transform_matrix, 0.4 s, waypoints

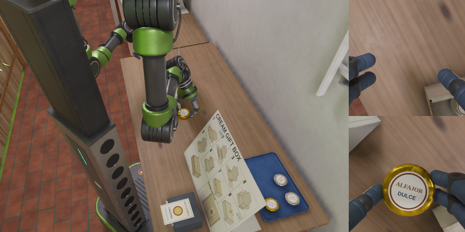R 279 -151 162, -20 1 -98, -31 95 7, 49, tips 0 -33 145, 12 33 147, -12 34 146. L 484 302 164, 31 18 -93, 38 -92 -6, 69, tips 0 44 145, 12 -43 147, -12 -42 147. Base. Camera -351 -675 1052, 49 46 -74, 65 -76 -4
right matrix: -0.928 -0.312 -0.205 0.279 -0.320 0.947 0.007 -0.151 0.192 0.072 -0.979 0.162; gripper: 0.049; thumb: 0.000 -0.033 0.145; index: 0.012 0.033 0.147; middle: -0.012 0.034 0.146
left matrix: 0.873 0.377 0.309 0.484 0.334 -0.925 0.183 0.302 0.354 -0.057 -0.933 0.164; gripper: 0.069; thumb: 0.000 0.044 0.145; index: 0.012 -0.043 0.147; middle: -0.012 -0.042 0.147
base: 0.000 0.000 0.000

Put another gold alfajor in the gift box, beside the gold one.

right matrix: -0.773 -0.608 -0.181 0.246 -0.617 0.787 -0.011 -0.044 0.149 0.103 -0.983 0.151; gripper: 0.034; thumb: 0.000 -0.023 0.143; index: 0.012 0.025 0.145; middle: -0.012 0.025 0.145
left matrix: 0.873 0.377 0.308 0.484 0.334 -0.925 0.183 0.302 0.354 -0.057 -0.933 0.164; gripper: 0.070; index: 0.012 -0.044 0.147; middle: -0.012 -0.044 0.147
